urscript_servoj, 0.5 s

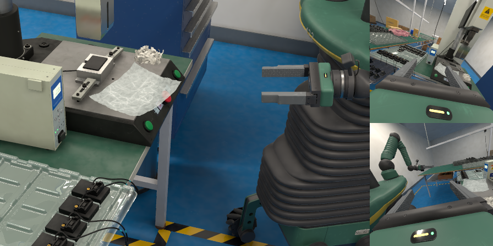R joints 75 50 26 114 38 87 27, 340 -245 1025, 17 98 -7, 99 -17 0, 110. L joints 61 35 8 144 106 78 6, 451 307 1025, 93 -34 -13, -32 -94 10, 88. Torso joints 635. Camera 931 1366 1689, -22 -79 -57, -97 22 6
servoj([1.3050, 0.8793, 0.4607, 1.9941, 0.6546, 1.5240, 0.4732]) # right
rq_move(0) # right
servoj([1.0593, 0.6139, 0.1312, 2.5181, 1.8438, 1.3595, 0.0973]) # left
rq_move(51) # left
set_torso([0.635])

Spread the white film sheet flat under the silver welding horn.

servoj([0.7034, 0.5189, 0.2719, 2.3364, 2.0710, 0.8243, 0.2428]) # left
rq_move(105) # left
